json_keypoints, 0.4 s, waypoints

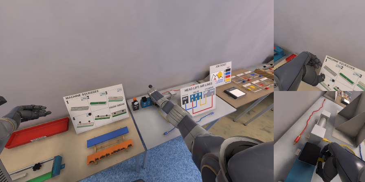R 662 -333 23, 19 25 -95, 0 -97 -26, 1, tips 14 36 105, 19 58 107, 7 45 62, -10 43 56, -22 42 51. L 492 329 372, 54 -50 -68, -68 -73 -1, 26, tips 15 -26 125, 21 -67 125, 4 -67 125, -12 -68 122, -28 -70 109. Base. Camera 110 -21 750, 72 -19 -67, -25 -97 0
{"right": {"points": [638.7, -363.2, 137.1, 661.8, -323.0, 26.0, 661.9, -343.1, 20.7], "thumb": [14.3, 35.5, 104.7], "index": [19.0, 57.9, 107.0], "middle": [6.7, 44.8, 62.4], "ring": [-9.7, 42.8, 55.6], "little": [-22.0, 41.8, 50.7]}, "left": {"points": [427.2, 388.2, 453.5, 476.2, 311.8, 371.8, 507.7, 345.6, 372.0], "thumb": [15.0, -26.0, 124.5], "index": [21.0, -67.5, 125.2], "middle": [4.1, -67.1, 125.4], "ring": [-12.4, -68.3, 121.7], "little": [-27.6, -70.4, 109.2]}, "base": [0.0, 0.0, 0.000]}

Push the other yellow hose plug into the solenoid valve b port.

{"right": {"points": [647.6, -357.7, 142.6, 671.5, -319.1, 31.1, 670.5, -338.4, 26.0], "thumb": [20.5, 54.6, 93.0], "index": [23.5, 36.7, 91.1], "ring": [-9.9, 42.1, 56.1], "little": [-21.7, 41.8, 50.8]}, "left": {"points": [430.0, 388.1, 452.6, 478.8, 311.7, 370.7, 510.1, 345.4, 370.9], "thumb": [15.1, -25.9, 124.5], "index": [20.9, -67.5, 125.7], "middle": [4.1, -67.2, 125.4], "ring": [-12.5, -68.2, 121.7], "little": [-27.5, -70.8, 109.3]}, "base": [0.1, 0.0, 0.000]}
